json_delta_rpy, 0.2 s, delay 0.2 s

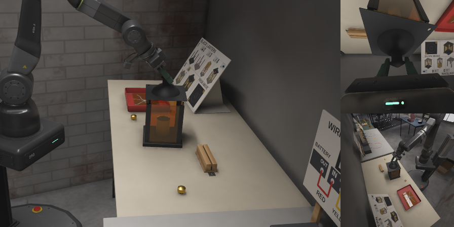R 519 302 260, 46 44 -77, -68 73 0, 41. Base. Camera 1028 -965 738, -33 85 -42, 92 39 8

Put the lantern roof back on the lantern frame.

{"arm": {"position": {"x": -0.2, "y": 0.9, "z": -6.3}, "rotation": {"roll": -0.2, "pitch": 0.4, "yaw": 0.0}, "grip": 0.28}}
